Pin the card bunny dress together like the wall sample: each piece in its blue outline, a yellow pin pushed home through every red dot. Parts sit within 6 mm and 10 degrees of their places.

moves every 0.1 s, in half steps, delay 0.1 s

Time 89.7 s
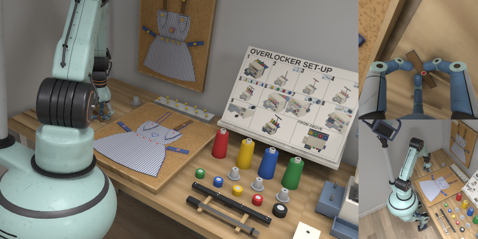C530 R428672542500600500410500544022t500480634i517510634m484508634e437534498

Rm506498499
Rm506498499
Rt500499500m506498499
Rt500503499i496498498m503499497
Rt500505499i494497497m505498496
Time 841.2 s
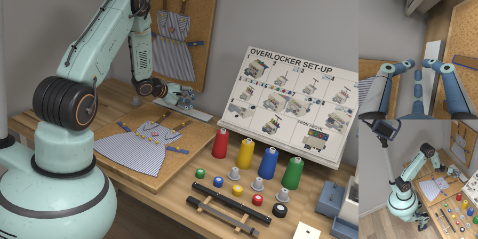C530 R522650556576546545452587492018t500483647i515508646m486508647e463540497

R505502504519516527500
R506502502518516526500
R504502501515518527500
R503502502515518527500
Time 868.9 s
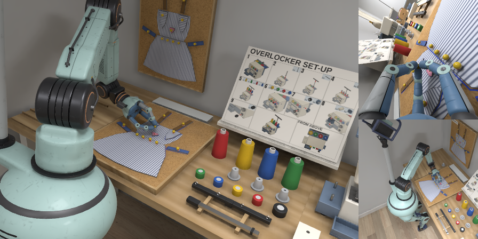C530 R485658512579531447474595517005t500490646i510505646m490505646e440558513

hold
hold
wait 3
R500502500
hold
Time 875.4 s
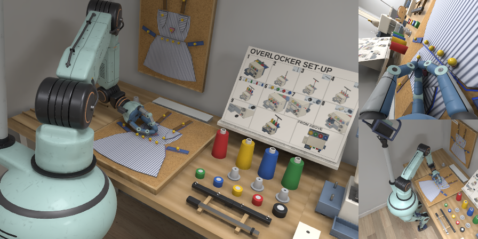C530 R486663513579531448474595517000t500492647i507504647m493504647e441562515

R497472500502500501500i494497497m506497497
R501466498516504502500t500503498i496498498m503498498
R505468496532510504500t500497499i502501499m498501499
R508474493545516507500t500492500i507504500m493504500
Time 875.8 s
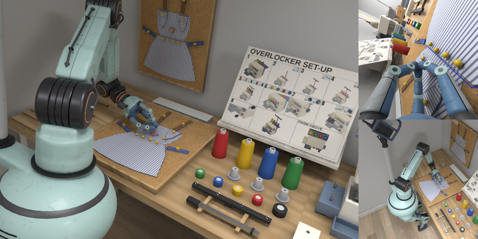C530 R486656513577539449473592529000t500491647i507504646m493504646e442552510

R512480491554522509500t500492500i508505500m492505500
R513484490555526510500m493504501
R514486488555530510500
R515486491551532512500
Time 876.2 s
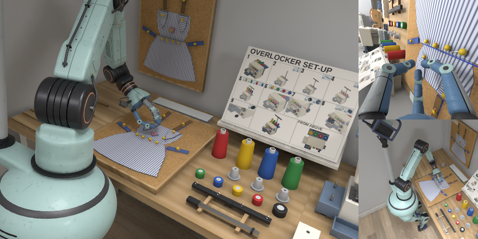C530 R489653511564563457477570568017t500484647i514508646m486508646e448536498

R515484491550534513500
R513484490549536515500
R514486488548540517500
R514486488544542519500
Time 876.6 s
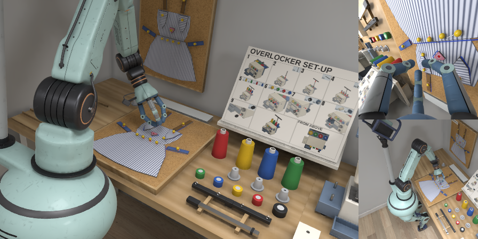C530 R491651509546583470493537593018t500483647i515508647m485508647e453524484

R516486489540542521500
R515488491537542524500
R513488490536546525500
R514486488533548526500
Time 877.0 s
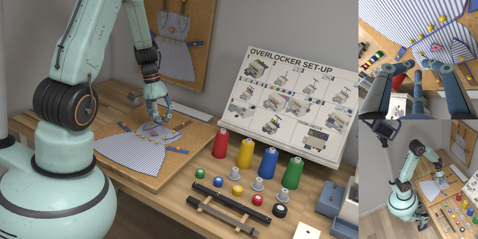C530 R494648507523596485522510597018t500483647i515508647m485508647e457517471

R516486489529548528500
R513490493523540526500
R509492495517532521500
R504496498509518512500
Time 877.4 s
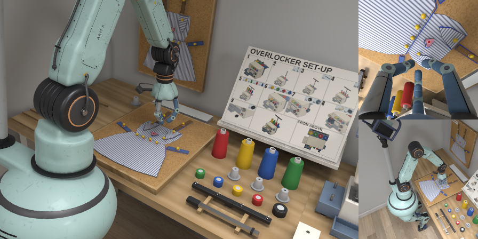C530 R496646505502600499549500587018t500483647i515508647m485508647e461515464

R500498500504506505500
hold
R500500500
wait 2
R496506502500516500500t500502500i498499500m502499500
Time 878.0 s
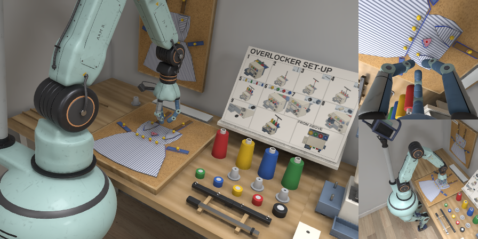C530 R497646505500600500552500586018t500483647i515508647m485508647e461515464

R492512507498532499500t500505500i496498500m504498500
R488516509498546499500t500505500i496498500
R487518510500556500500t500505500i496498500m504497500
R487520510500560500500t500505500i496498500m504497500
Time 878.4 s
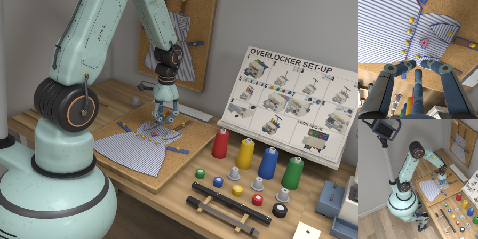C530 R495648507500600500573500569010t500488647i512507647m488507647e462516467

R485520509500560500500t500505500i496498500m504497500
R485520509500562500500t500505500i495497500m505498500
R487522510500562500500t500505500i495497500m505498500
R486522512500560500500i495497500m505498500
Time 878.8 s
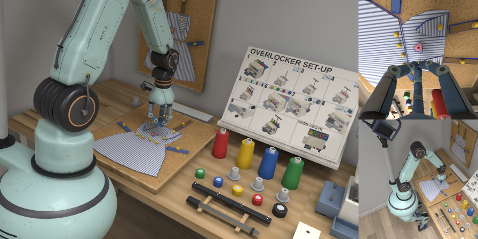C530 R492653509500600500596500529001t500493647i508505647m492505647e463518470

R486520512501560498500t500505498i494497497m506496497
R485520509500562497500t500506497i494496496m506496496
R485518509500558500500t500505498i495497497m505496497
R490516507500548500500t500505497i494496496m507496496
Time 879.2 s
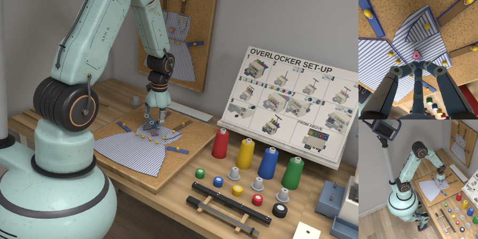C530 R488657511501600500599499484000t500494648i507504648m493504648e463521474

R494512505500534500500t500506497
R496506505500518500500i494496497
R499502502m507495496
R500510500
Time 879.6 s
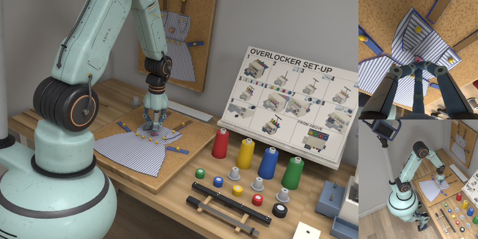C530 R487659513500600500593500463000t500494647i507504648m494504648e464522475

R500520500t500505497m507496496
R500516500m506496496
hold
hold
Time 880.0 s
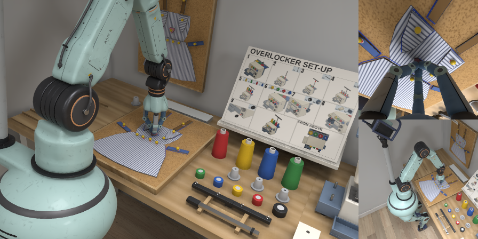C530 R487662512500600500593500463000t500494647i507504648m494504648e465523477

hold
R500502500
Rt500505498m506497497
R500502500i494497497
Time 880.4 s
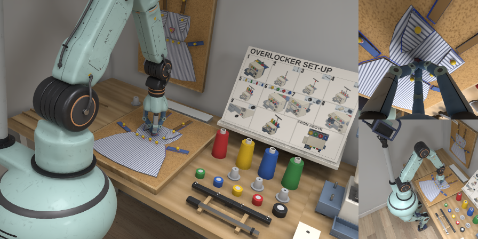C530 R487663512500600500593500464000t500494647i507504648m493504647e465523477

R500502500
R500504500
Rt500504497
R500502500
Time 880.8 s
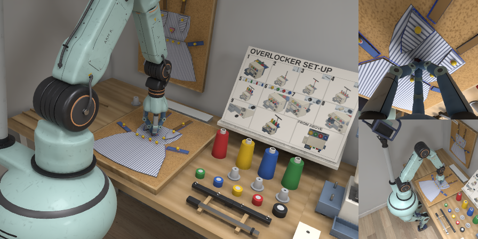C530 R487663512500600500593500464000t500494647i506505648m493505648e465524478

R500502500
R500504500
R500504500
R500500500i495497497
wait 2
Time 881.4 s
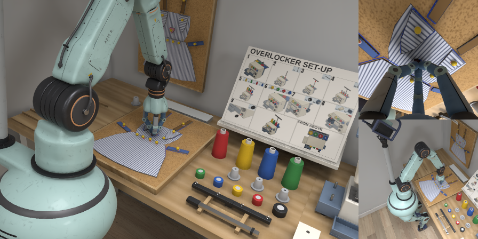C530 R487663512500600500593500464000t500493647i506504647m493504647e465524478

hold
hold
Rt500504498i495498497
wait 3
R501502498
R504502498
R505502496
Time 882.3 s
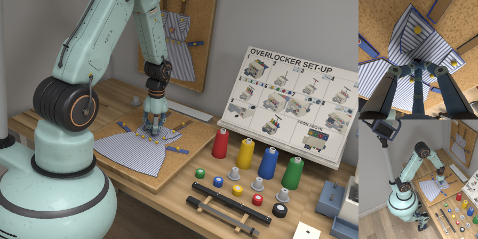C530 R487663512500600500593500464000t500493647i507504647m494504647e465524478

R505502496
hold
Rm505498497
hold
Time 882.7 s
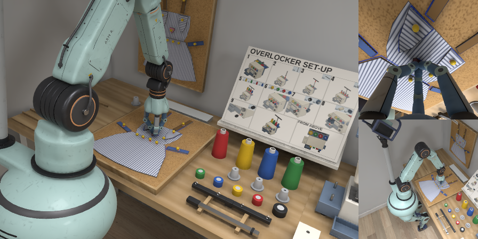C530 R488664512500600500593500464000t500493647i506504647m494504647e466524478

hold
R500500500
R500494500
R501484498500506500500
R503476500500514500500t500503498
R508484499500532500500
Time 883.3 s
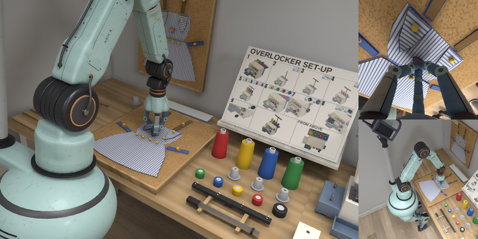C530 R488660512500600500591500459000t500493647i506505647m493505647e465522476

R514494498500550500500
R518500496500560500500
R518500496500564500500
R517500498500564500500
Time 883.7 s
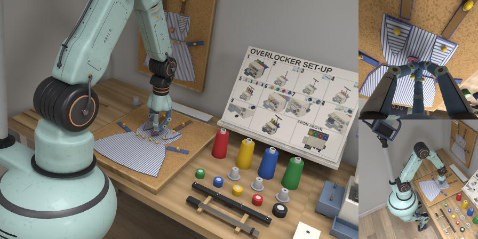C530 R492660511500600500566500425000t500493646i506505647m494505647e466522475

R517500498500564500500
R518502496498564499500t500504498
R518500496498562499500
R514500498500552500500
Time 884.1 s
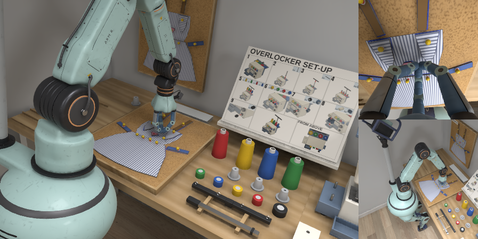C530 R496660510500600500524500403000t500493646i506505647m494505647e468523475

R510500497501538498500
R506500499501518498500
R502500501500506500500
R500500500
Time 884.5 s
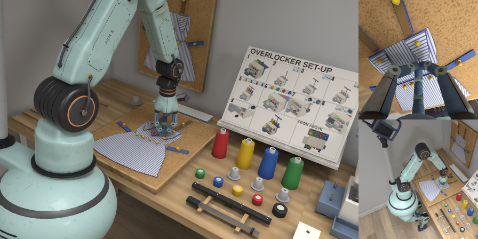C530 R497660510500600500506500400000t500493646i506505647m494505647e468523475

hold
hold
R500510500500498500500
R501520498
R501518496
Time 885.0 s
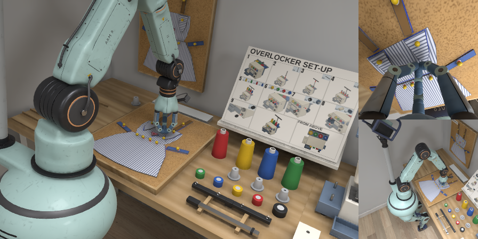C530 R497661510500600500507500400000t500493646i506505647m494505647e469524476

R500508490500498500500
R500502487500492500500
R499500489500486500500
R499500489500482500500
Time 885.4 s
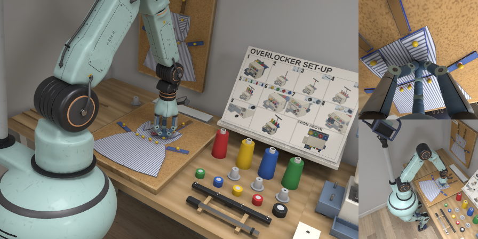C530 R497663508500600500511500401000t500493646i506505647m494505647e470524475

R499500489500476500500
R500500490500460500500
R502500491500446500500
R505500491500442500500
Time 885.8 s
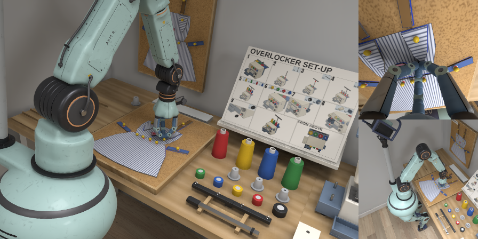C530 R497663506500600500535500406000t500493646i506505647m494505647e470524474

R505500491500442500500
R507500490500454500500
R511500489500468500500
R514502488500474500500
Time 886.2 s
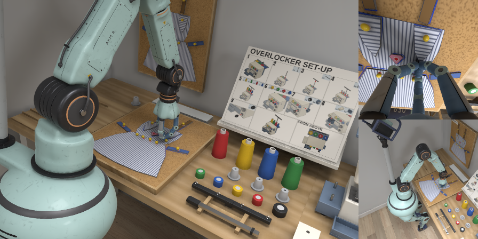C530 R499663504500600500567500426000t500493646i506505647m494505647e471524473

R514502488500476500500
R516500489500478500500
R513500490500482500500
R508502493500490500500
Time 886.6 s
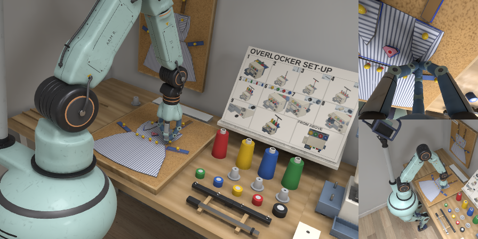C530 R502663501500600500579500439000t500493646i506505647m494505647e472524472

R501500498
R498494503
R495490504i496498497m505498497
R496484502t500500499i499500498m501500498
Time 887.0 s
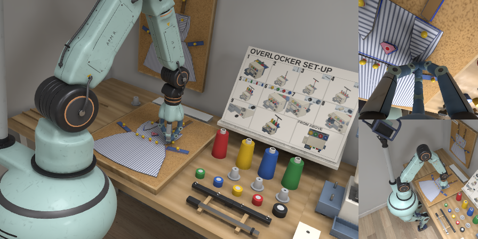C530 R502663501500600500581500441000t500493646i506505647m494505647e472523472

R500478500t500493500i505503500m495503500
R506482495500504500500t500489500i509505500m491505500
R513488490500510500500
R516492489500512500500
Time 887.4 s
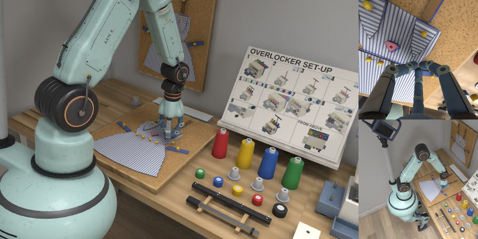C530 R503659500500600500579500439012t500486646i512508646m489508646e470521470

R516492489500510500500i502501500
R508496493500506500500m499500500
Ri500499500m500499500
R500500500t500501500
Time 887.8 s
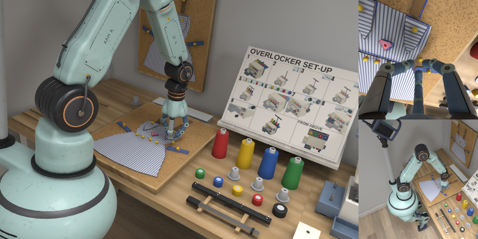C530 R505658499500600500576500434020t500482646i515510646m485510647e471521468

Ri499499500m501499500
hold
hold
R502498501500508500500
R503498502500518500500
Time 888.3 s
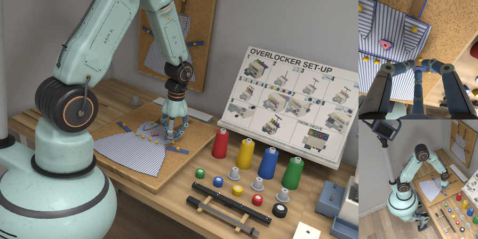C530 R505657499500600500574500433018t500483646i514508646m485509647e471521468

R503500502500536500500
R502502501499550502500
R502502501500556500500
R504502501500558500500
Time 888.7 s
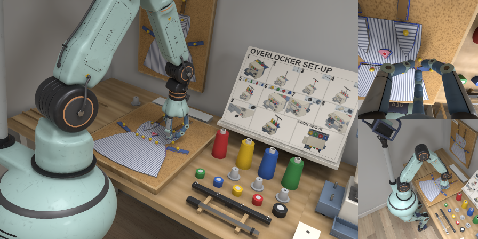C530 R506658499500600500548500412017t500483646i514508646m486509647e471521469

R504502501500558500500
R502502501498558499500
R502502501498558499500
R502502501500556500500
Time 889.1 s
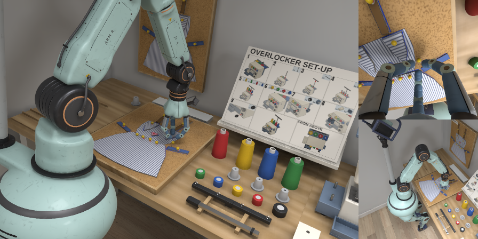C530 R506658499500600500506500400017t500483646i514508646m486509647e472521469

R502502501500546500500
R502500501500532500500
R500500500500516500500
R500500500
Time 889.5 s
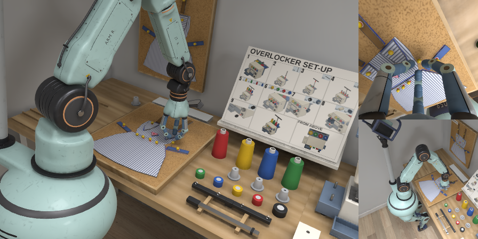C530 R507658499500600500480500402017t500483646i514508646m486509647e472522469

hold
hold
R500510500
R500520497
R500524497
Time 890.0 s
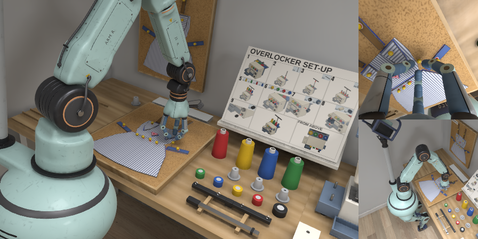C530 R507660499500600500480500402017t500483646i514508646m486509647e473523470

R500520500
R500512500
hold
hold
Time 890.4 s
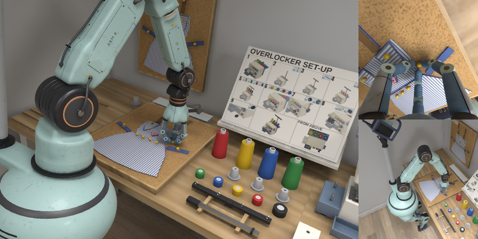C530 R507663499500600500480500402017t500483646i514508646m486509647e475524472

R500500500
hold
R500502500
hold
R500504500
hold
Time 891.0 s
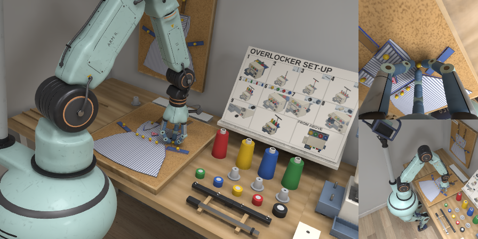C530 R507664499500600500480500402017t500483646i514508646m486509647e475525472

R500504500
hold
R500504500
hold
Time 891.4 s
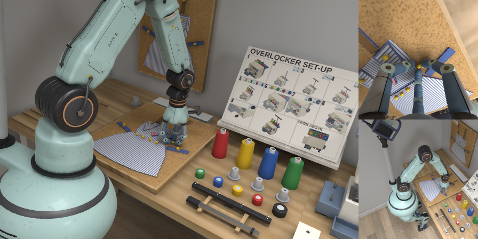C530 R507664499500600500480500402017t500483646i514508646m486509647e475525472

R500504500
R500504500
R500500500i501500500
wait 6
R500502500t500504500i496498500m504498500
hold
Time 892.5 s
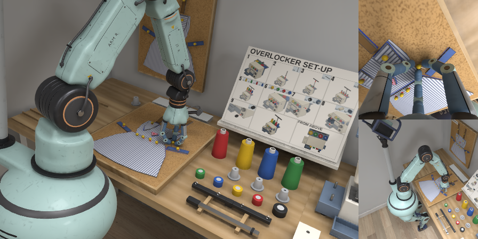C530 R506665499500600500480500402017t500484646i515508646m486508647e475525472

Rt500504500m504497500
Rt500504500i496498500m504497500
Rt500504500i496498500m504497500
Rt500504500i496498500m504497500
